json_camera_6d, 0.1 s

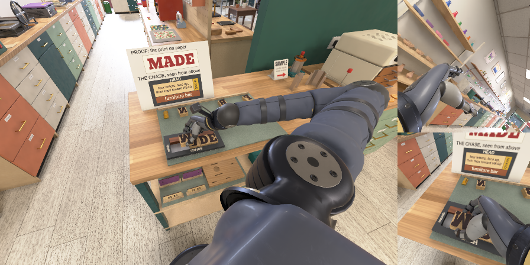R -49 21 624, -51 73 45, -27 -64 72, 30, tips 15 16 124, 16 77 125, 6 45 63, -10 43 56, -22 42 50. L -529 118 191, -41 -75 52, 84 -9 54, 96, tips 15 12 123, 21 -106 124, 4 -106 125, -13 -107 122, -28 -104 102. Base. Head -49 47. Camera 541, 0 -68 -73
{"right": {"position": [-0.049, 0.021, 0.624], "rotation": [-0.817, -0.251, -0.519, -0.265, -0.636, 0.725], "gripper": 0.030, "thumb": [0.015, 0.016, 0.124], "index": [0.016, 0.077, 0.125], "middle": [0.006, 0.045, 0.063], "ring": [-0.010, 0.043, 0.056], "little": [-0.022, 0.042, 0.050]}, "left": {"position": [-0.529, 0.118, 0.191], "rotation": [0.355, -0.657, -0.666, 0.838, -0.093, 0.538], "gripper": 0.096, "thumb": [0.015, 0.012, 0.123], "index": [0.021, -0.106, 0.124], "middle": [0.004, -0.106, 0.125], "ring": [-0.013, -0.107, 0.122], "little": [-0.028, -0.104, 0.102]}, "base": [0.000, 0.000, 0.000], "head": [-0.858, 0.819]}

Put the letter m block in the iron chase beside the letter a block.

{"right": {"position": [-0.065, 0.028, 0.625], "rotation": [-0.808, -0.264, -0.527, -0.257, -0.648, 0.717], "gripper": 0.014, "thumb": [0.016, 0.034, 0.121], "index": [0.017, 0.059, 0.122], "middle": [0.006, 0.045, 0.063], "ring": [-0.011, 0.043, 0.056], "little": [-0.021, 0.041, 0.051]}, "left": {"position": [-0.530, 0.118, 0.191], "rotation": [0.354, -0.657, -0.666, 0.838, -0.093, 0.537], "gripper": 0.096, "thumb": [0.015, 0.012, 0.123], "index": [0.021, -0.106, 0.124], "middle": [0.004, -0.106, 0.125], "ring": [-0.013, -0.107, 0.122], "little": [-0.028, -0.104, 0.102]}, "base": [0.000, 0.000, 0.000], "head": [-0.855, 0.819]}
